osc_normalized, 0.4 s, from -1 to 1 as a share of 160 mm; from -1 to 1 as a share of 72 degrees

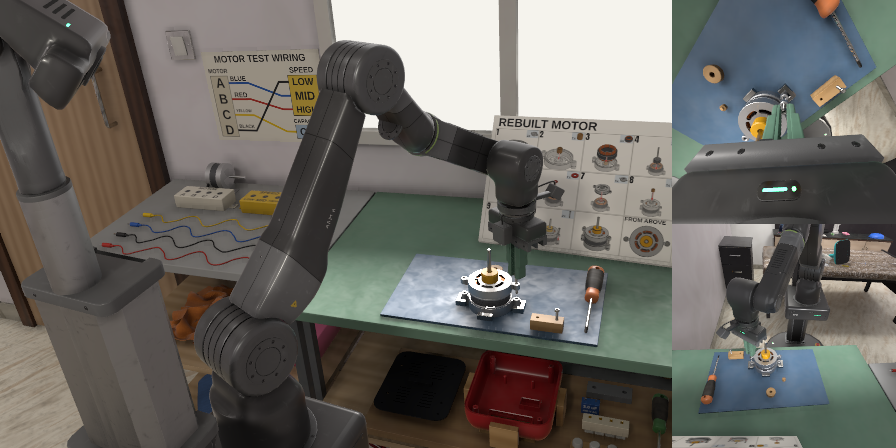R 562 -268 95, 0 0 -100, -55 -83 0, 8. Base. Camera -550 -576 813, 75 48 -45, 48 -87 -13

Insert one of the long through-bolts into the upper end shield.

[0.002, 0.001, -0.061, 0.000, 0.000, 0.000, 1.00, 0.000, 0.000, 0.000]
